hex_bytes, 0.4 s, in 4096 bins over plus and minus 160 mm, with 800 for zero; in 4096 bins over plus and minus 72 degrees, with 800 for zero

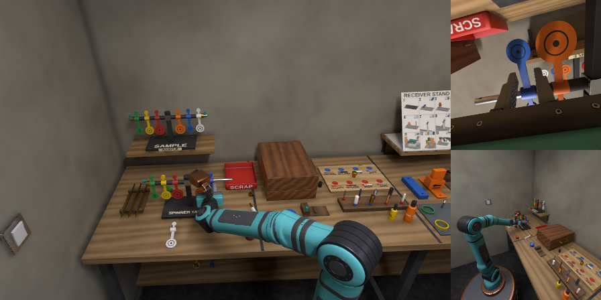R -99 808 1017, -1 10 100, -100 1 -2, 27. Base. Camera 939, -2 52 86, 100 4 0

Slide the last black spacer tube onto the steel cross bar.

7CC7A26297E58317EFB91800800800
